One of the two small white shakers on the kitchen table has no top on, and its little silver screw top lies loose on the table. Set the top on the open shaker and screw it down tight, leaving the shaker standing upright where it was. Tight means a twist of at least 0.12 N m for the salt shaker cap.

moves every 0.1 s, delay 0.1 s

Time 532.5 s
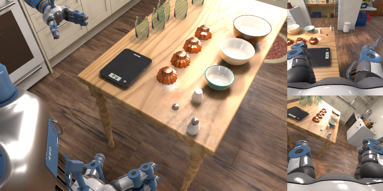C551 R490616296555530578581458460114t500428616i515570617m485570617e416537259 L428637448576526440439495421115t500572616i515429617m485429617e371556445

hold
R500502500 L500502500
R500508500e500509500 L500508500e500509500
R500517500e499517500 L500517500e500517499
R500523500e501523500 L500523500e500523501
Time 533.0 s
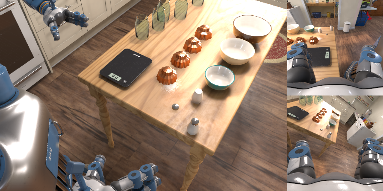C551 R490619296555530578581458460114t500428616i515570617m485570617e416538259 L428640448576526440439495421115t500572616i515429617m485429617e371558445

R500526500e504523498 L500526500e500525503
R500524500e503522499 L500523500e500523502
R499521500e500520500 L500520500e500520500
R499518499e499519500 L499519500e500519499
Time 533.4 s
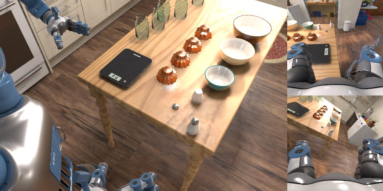C551 R490630296555530578581458460114t500428616i515570617m485570617e417549258 L428651448576526440439495421115t500572616i515429617m485429617e371568446

R500518499e499519500 L499519500e500519500
R500518500e499519501 L500518500e500519499
R500514500e495518502 L500514500e500516496
R500507500e495511502 L500506500e500509496
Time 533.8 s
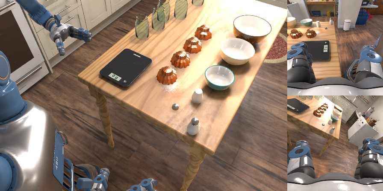C551 R490638296555530578581458460114t500428616i515570617m485570617e417557259 L428659448576526440439495421115t500572616i515429617m485429617e371577446

hold
L500500500
hold
hold
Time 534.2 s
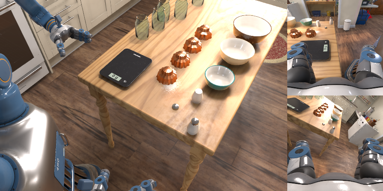C551 R490639296555530578581458460114t500428616i515570617m485570617e416560259 L428660448576526440439495421115t500572616i515429617m485429617e371579445

hold
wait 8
Rt500501500i500498500m500498500 L505501497501499502500t500499500i500502500m500502500
Rt500507500i500492500m500492500 L512503494501498504500t500492500i500508500m500508500
Rt500512500i500488500m500488500 L522505488502496507500t500488500i500512500m500512500
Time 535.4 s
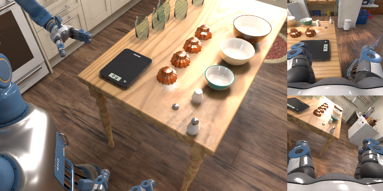C551 R490639296555530578581458460114t500428616i515570618m485570618e416560259 L428660448576527441440494420115t500572616i515430617m485430617e372578444

Rt500511500i500489500m500489500 L530508485503495511500t500488500i500511500m500511500
Rt500510499i500490499m500490499 L536509482504494513500t500489499i500511499m500511499
R500500501t500510499i500490499m500490499 L538509481504493513500t500489500i500511500m500511500
R502502505501501500500t500511500i500490500m500490500 L538510481504493513500t500489500i500511500m500511500
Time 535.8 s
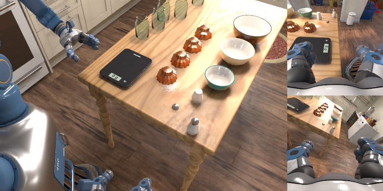C551 R490639296555530578581458460095t500440616i515558618m485558618e416560259 L441663442575540447447489416095t500559616i515442618m485442618e377574441

R504506512502501501500t500506500i500495500m500495500 L537510481505493513500t500488498i500512498m500512498
R508511521503502502500t500501500i500498500m500498500 L538510481505493513500t500489496i500512496m500512496
R511515529505504502500t500502500i500499500m500499500 L538510481504493513500t500488493i500512493m500512493
R513518533505505502500t500511500i500491500m500491500 L538510481504493514500t500488493i500512493m500512493
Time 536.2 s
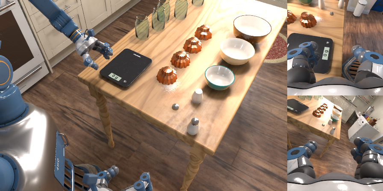C551 R492642301556529578581460457079t500449616i515550617m485550617e420561259 L458668433570557458458486410069t500547615i515455616m485455616e384571437

R514518535505505502500t500502500i500498500m500498500 L538509481504493514500t500494497i500502499m500502499
R513519536506505502500t500506500i500495500m500495500 L538509481505493513500t500495498i500504499m500504499
R513519536506505503500t500497500i500502500m500502500 L538510482505493513500t500499499i500501499m500501499
R514519535505505503500 L538510482504493513500t500497498i500504497m500504497
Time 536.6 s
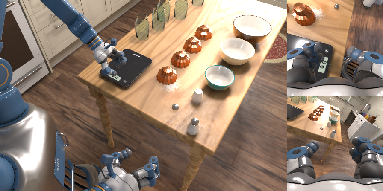C551 R498650316561524576579466448070t500453616i515546618m485546618e434568259 L475672425561573469471484406051t500537610i515463612m485463612e395571435

R514518534505505502500i500502500m500502500 L537509481504493513500t500497499i500503498m500503498e547499472
R513518535506505502500 L538509480504493513500t500499499i500500499m500500499e550500464
R513518535506505502500 L538510481504493513500t500491496i500507497m500507497
R514519536506505502500 L539510481504493513500t500498499i500502499m500502499
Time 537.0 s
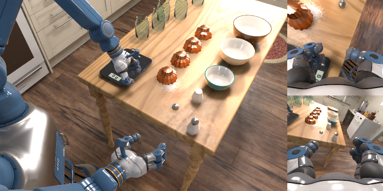C551 R504658332565520573576474440073t500451616i515547618m485547618e449578264 L491677417548585479484485403045t500534608i515466610m485466610e416571423

R514519536506505502500 L539509480505493513500t500494498i500505499m500505499
R513518536505505502500 L539509480505493513500t500503501i500499501m500499501
R513518536505505503500 L538510480504492513500i500499501m500499501
R513519536506505503500 L538511481504492513500
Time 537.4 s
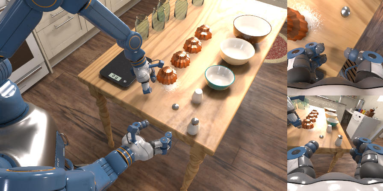C551 R511666348570516570572482433074t500451616i515547618m485547618e463590274 L509681409532594488496489401037t500530606i515470608m485470608e437577399

R513519536506504502500e520532524 L539510481504493513500t500502501
R513518535505504502500e516530524 L537509482504494512500
R513517534505505502500e513528526 L534509483504494511500
R512517534505505502500e511528528 L526507487503495509500
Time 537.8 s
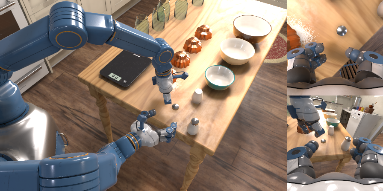C551 R517675363574513566568491427074t500451616i515547618m485547618e471603285 L525685401513599497508496400042t500533608i515469609m485469609e452596383

R512516532505504502500e509528526 L517504491502497506500
R509513525504503502500 L509501495
R506508517503502501500
R503504509502501501500
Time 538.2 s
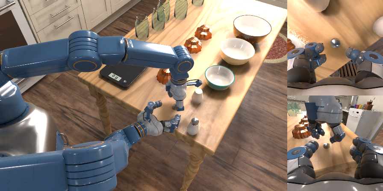C551 R522682377577511563563498422074t500451616i515547618m485547618e475614296 L534688396503600501513500401042t500533608i515469609m485469609e458613382

L500500500
R499500500500500500500
hold
Lt500499500i500501500m500501500
L500504500t500495500i500505500m500505500
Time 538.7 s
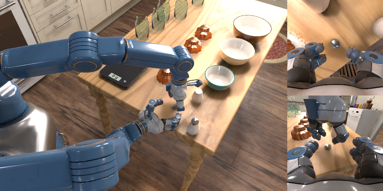C551 R523683379578510562562500422074t500451616i515547618m485547618e475616298 L534688396504600500513500401042t500533608i515469609m485469609e458613382

L500510500
L500516500t500499500i500501500m500501500
R500499500 L500518500t500499500i500501500m500501500
L500515500t500499500
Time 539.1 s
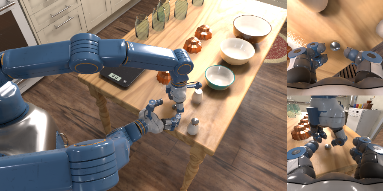C551 R523683379578510562562500422074t500451616i515547618m485547618e475616298 L534692396504600500513500401035t500529608i515472609m485472609e459616382

L500510500t500497499i500502499m500502499
L500504500t500499500i500500501m500500501
Lt500499500i500501500m500501500
Li500500501m500500501
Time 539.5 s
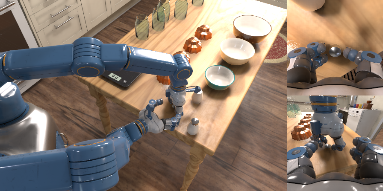C551 R523683379578510562562500422074t500451616i515547618m485547618e475616298 L534697397504600500513500401033t500528607i515472609m485472609e460619382

Li500501500m500501500
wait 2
L499500500t500496500i500505500m500505500
Lt500495500
L500500500500501500500i500505500m500505500
L500499500500502500500t500495500i500505500m500505500
L499499500500502500500t500495500i500505500m500505500
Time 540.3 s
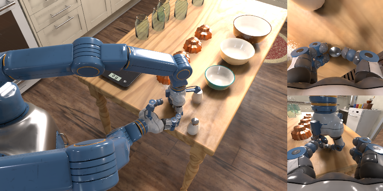C551 R523683379578510562562500422074t500451616i515547618m485547618e475616298 L534697396504600500513500401025t500524608i515477610m485477610e459619382

L500499499500502500500t500495500i500505500m500505500
Lt500495500i500506499m500506499
Lt500501500i500504499m500500499
Lt500499499i499501499m501502499
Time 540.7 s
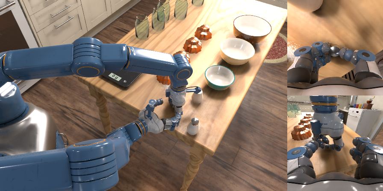C551 R523683379578510562562500422074t500451616i515547618m485547618e475616298 L534697396504600500510500401017t500520608i516481610m484480610e459619382

L499501501500499500500t500498498i499501499m501503498
Li498500499m501502499
L499500500500498500500t500498499
L499499500500498500500m502502499
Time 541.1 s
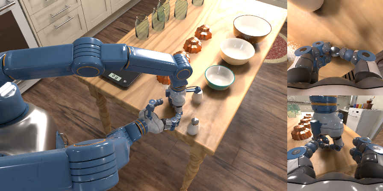C551 R523683379578510562562500422074t500451616i515547618m485547618e475616298 L534697396504600500511500401017t500520608i516482609m484481610e459619383

L500497500500498500500i498501499
L500490500t500498499
L498482500500497500500t500498499i499502499m501503498
L495471502501491501500t500498499
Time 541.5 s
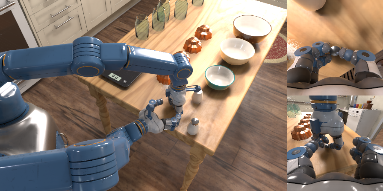C551 R523683379578510562562500422074t500451616i515547618m485547618e475616298 L534695397503600500514500401015t500519607i515482609m485481609e459618382

L493463504501484501500
R501500501 L493465503501481501500t500497501i501504501m500504501
R503501504 L492469503500480501500t500497501
R510504511 L491464505500472500500t500497501i500504501
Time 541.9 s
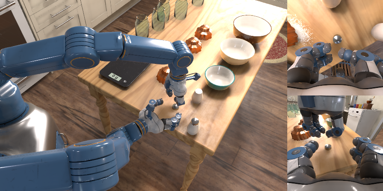C551 R523683379578510562562500422074t500451616i515547618m485547618e475616298 L531682398502600502534501406012t500517607i515483609m485484608e457608381

R517507519 L488456507500465500500t500496501i500506503m500506503
R524509526 L489458506500467500500t500496500i500506502m500506502
R518507520 L493475503499480500500t500495500i500507501m500507501
R507503508 Lt500495500i500506499m500506499
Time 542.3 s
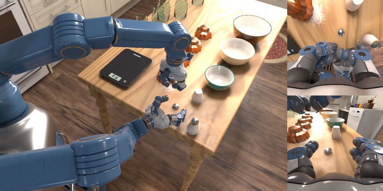C551 R530686387578510562562500422074t500451616i515547618m485547618e476621305 L527665400502600502572500430003t500514608i515488612m485488612e453597379

Lt500499500i500501500m500501500
L499499500500500500500t500498499i500502499m500502499
R497498497 L500502500500502500500t500502499i500498499m500499499
R493496493 L502506499500506500500t500509501i500490500m500491500
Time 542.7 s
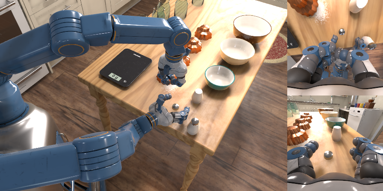C551 R532687389578510562562500422074t500451616i515547618m485547618e476623307 L526663400502600502576500435000t500510608i515492612m485492611e452595379

R487493486 L503511497500510500500t500516501i500483499m500482499
R480491480 L504515497500514499500t500516500i500483500m500481499
R481491479 L504517497500516499500t500513500i500485500
R486493484 L504518497500517500500i500491499
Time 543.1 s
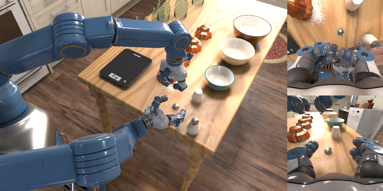C551 R526684383578511562562500422074t500451616i515547618m485547618e475618302 L528667399502600502566500425018t500522608i515482610m485481610e453598379

R492495492 L505519497500517500500
R496498497 L505519497500516499500
L505518497500516499500
L505518497500517500500
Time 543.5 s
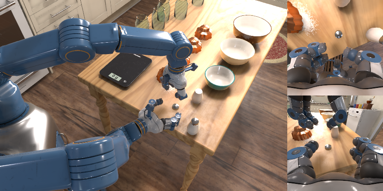C551 R522682379578511562562500422074t500451616i515547618m485547618e475615299 L530676398503600501545500411033t500529608i515473609m485473610e455603380

L505518497500517500500
L505518497500516499500
L504519497500514499500
L503522498500511500500
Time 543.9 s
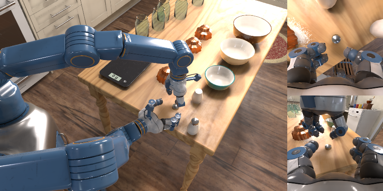C551 R522682379578511562562500422074t500451616i515547618m485547618e475615299 L532684397503600500521500402034t500529608i515473609m485473610e457609382

L503524499500507500500
L502523499
L500518500
L499511500
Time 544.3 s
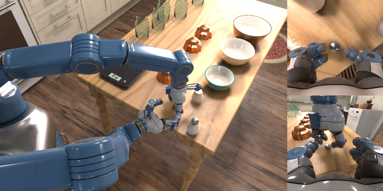C551 R522682379578511562562500422074t500451616i515547618m485547618e475615299 L534694396503600500510500401034t500529608i515473609m485473610e459617383

L500505500
hold
hold
hold
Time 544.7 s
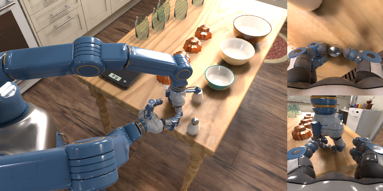C551 R522682379578510562562500422074t500451616i515547618m485547618e475615299 L534697396503600500510500401034t500529608i515473609m485473610e459619383

hold
hold
L499499500
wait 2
Lt500499500i500501500m500501500
L500500500t500495500i500505500m500505500
hold
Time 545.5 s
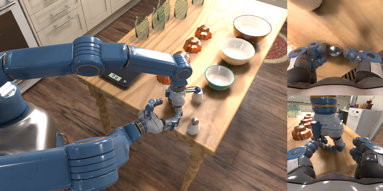C551 R522682379578510562562500422074t500451616i515547618m485547618e475615299 L534697396503600500510500401034t500529608i515473609m485473610e459619383

L500500500t500495500i500505500m500506500
L500500500t500495500i500505500m500506500
Lt500495500i500505500m500506500
Lt500495500i500505500m500506500
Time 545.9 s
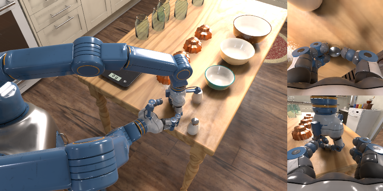C551 R522682379578510562562500422074t500451616i515547618m485547618e475615299 L534697396503600500510500401022t500523608i515478610m485479610e459619383

Lt500499500i500505500m500501500
Lt500498499i500501499m500502498
L500500500t500497497i500502498m500503497
L500498500
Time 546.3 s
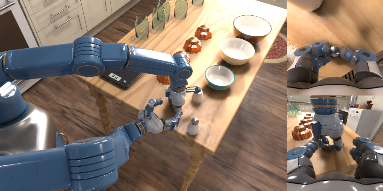C551 R522682379578510562562500422074t500451616i515547618m485547618e475615299 L534697396503600500510500401019t500522609i515480610m485480610e459619383

L500496500t500498498
L499494500m501502499
L499492500t500499500
L500490500i499502498
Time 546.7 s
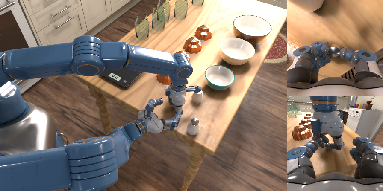C551 R522682379578510562562500422074t500451616i515547618m485547618e475615299 L534696396503600500510500401018t500521607i516480610m484481610e459618383

L500490500
L500493500
hold
hold
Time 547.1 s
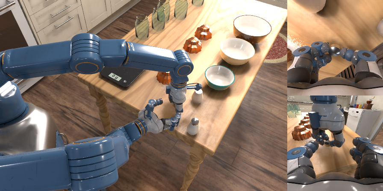C551 R522682379578510562562500422074t500451616i515547618m485547618e475615299 L534692396503600500510500401019t500522608i516480609m484481610e459616383

hold
L498494500501498500500
L497487501501495500500
L495478502501489501500i498502499m502501499
R500500501 L493473503501484501500
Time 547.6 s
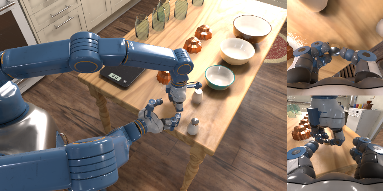C551 R522682379578510562562500422074t500451616i515547618m485547618e475615299 L533690397503600501514501401019t500522608i516480609m484481610e458614382

R502501503 L493472503500482501500
R506502506 L493473503500481500500
R512505514 L491466505500474500500
R519508522 L488458506500467500500
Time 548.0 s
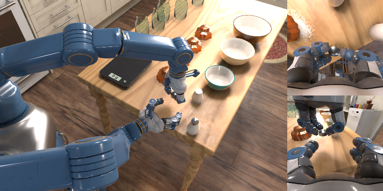C551 R524683380578510562562500422074t500451616i515547618m485547618e475616300 L531678398502600502539501408019t500521608i516480609m485481610e456605381

R525510528 L489459505500467500500
R530512529e500526522 L491467504499472500500t500498499i497503498m502502499
R532512525 L494478503499482500500
R531511519 L497488502500491500500t500497499
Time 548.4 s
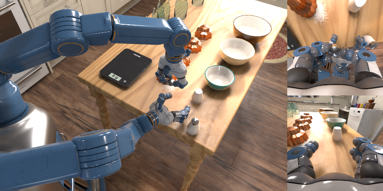C551 R534687392578510562562500422074t500451616i515547618m485547618e475624309 L526662400502600502576500435019t500521608i516480609m485481610e452594379

R524508512 L498495501t500498499
R516505506
R508502501 L499500499500500500500
hold
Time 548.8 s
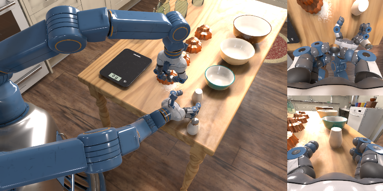C551 R545691398578510562562500422074t500451616i515547618m485547618e474633315 L525659401502600502581500442018t500521608i516480609m485481610e451593379

hold
L500499500
hold
R500499501t500502500i500497500m500497500
R503500503t500504500i500495500m500495500
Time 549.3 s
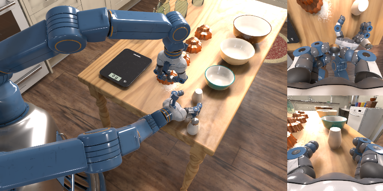C551 R546691397578510562562500422074t500451616i515547618m485547618e474633315 L525659401502600502582500442018t500521608i516480609m485481610e451593379

R507502506
R512503510t500504500i500495500m500495500
R515504512t500505500i500495500m500495500
R515503512t500505500i500495500m500495500
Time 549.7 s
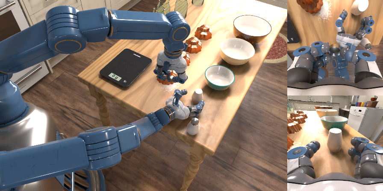C551 R550692401578510562562500422065t500455616i515543618m485543618e473636318 L525659401502600502581500442018t500521608i516480609m485481610e451593379

R513503511t500505500i500495500m500495500
R509502508t500505500i500495500m500495500
R506501505t500505500i500495500m500495500
Rt500506500i500495500m500495500
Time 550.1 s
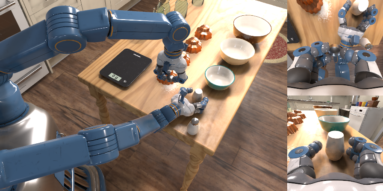C551 R555694405578510562562500422055t500460616i515538618m485538618e471643324 L525659401502600502581500442018t500521608i516480609m485481610e451593379

Rt500506500i500495500m500495500
Rt500506500i500495500m500495500
Rt500506500i500494500m500494500
Rt500506500i500494500m500494500
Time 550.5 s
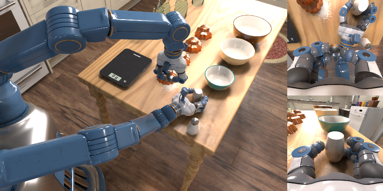C551 R556694405578511562562500422044t500466616i515533618m485533618e470644325 L525659401502600502581500442018t500521608i516480609m485481610e451593379

Rt500501500i500494500m500499500
Rt500500499i500494499
Rt500502499i500498500m500497499
R497498500t500506498i500499499m500495498
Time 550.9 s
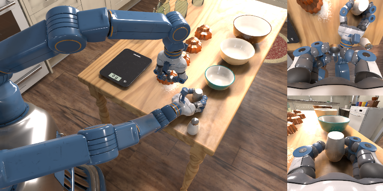C551 R556694405578510562562500422040t500467617i515528618m485532618e470644325 L525659401502600502581500442018t500521608i516480609m485481610e451593379

R493496499t500508498i500498499m500494498
R484495496
R474496495i500497499
R467497494 L500502500
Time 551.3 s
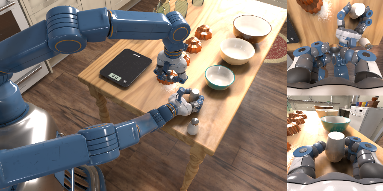C551 R551693404578510562562500422038t500469616i515528618m484531618e472640323 L525659401502600502581500442018t500521608i516480609m485481610e451593379

R462499493e505482487 L500506500
R460500492e504486488 L501514500e501502500
R462500493e503490489 L503522500e506513497
R471501495e502496493 L504529501
